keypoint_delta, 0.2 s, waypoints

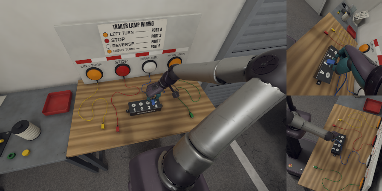R 59 608 441, 6 99 11, -98 7 -16, 4, tips 16 34 124, 16 61 125, 7 45 63, -10 42 56, -22 42 51. Base. Camera 759, 0 79 62, 100 0 0

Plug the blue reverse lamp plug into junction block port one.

R472500486489491543498490546t502523491i505476490m500500500r500500500l501500500 B500500500
